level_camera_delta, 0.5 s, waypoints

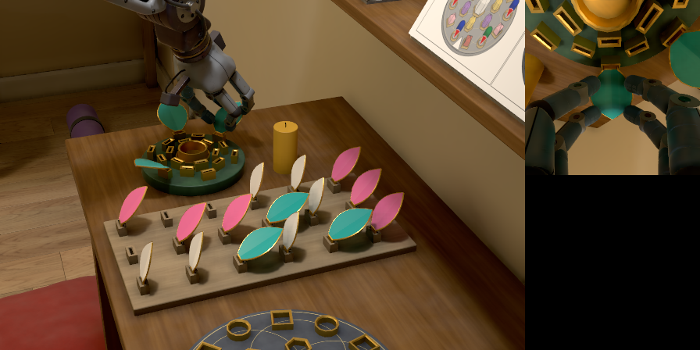R -60 611 1191, 28 88 38, -81 0 59, 24, tips 19 -19 147, 18 20 147, -18 20 146, -18 -22 147. Base. Camera 678, 0 52 85, 100 0 0

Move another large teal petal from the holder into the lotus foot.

R500500500500500500513t500493500i500506500m500507500r500495499
